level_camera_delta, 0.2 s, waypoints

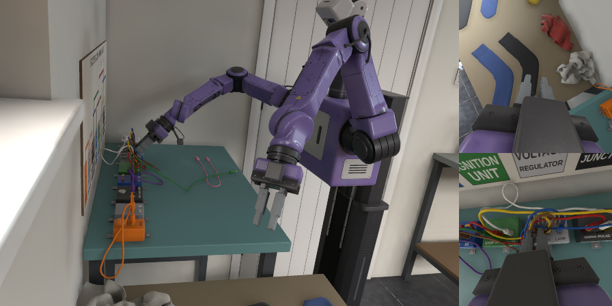R -292 458 1351, -66 72 -23, -33 0 95, 10. L 109 356 679, -20 84 -51, -93 1 37, 20. Base. Camera 1349, 3 31 95, 99 -11 0

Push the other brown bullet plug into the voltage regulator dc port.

R493498497500503500490 L500500500 B500500500
